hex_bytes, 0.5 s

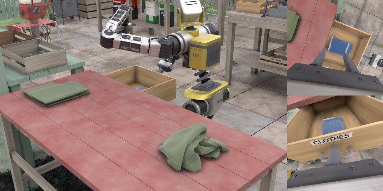R 68 883 2347, -64 53 -56, -66 0 75, 0. L -161 579 2145, -19 97 17, 66 0 75, 55. Base. Camera 1609, -1 40 92, 100 3 0

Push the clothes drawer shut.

7F5806815800800800FFF80E8057FF80B8058177F5800800800
